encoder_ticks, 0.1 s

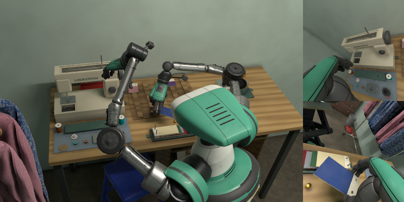R joints 125 63 -102 101 134 -78 -74, 485 -188 877, 2 3 -100, -31 95 2, 51, tips 15 14 124, 23 80 125, 6 80 125, -10 42 56, -22 41 51. L joints 128 15 -56 79 67 -115 54, 549 26 1156, 0 0 -100, -100 0 0, 96, tips 15 12 123, 21 -106 124, 4 -106 125, -13 -107 122, -28 -104 102. Torso joints 115. Base. Camera -183 771 1986, 45 -59 -67, -78 -63 4
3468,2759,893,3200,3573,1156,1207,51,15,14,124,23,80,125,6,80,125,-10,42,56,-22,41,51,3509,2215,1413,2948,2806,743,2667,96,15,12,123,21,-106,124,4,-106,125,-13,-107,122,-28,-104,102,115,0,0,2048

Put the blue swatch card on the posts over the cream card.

3441,2692,922,3218,3592,1122,1141,36,16,33,121,22,70,124,6,70,123,-10,42,56,-21,41,52,3509,2215,1413,2948,2806,744,2667,96,15,12,123,21,-106,124,4,-106,125,-13,-107,122,-28,-104,102,115,0,0,2048
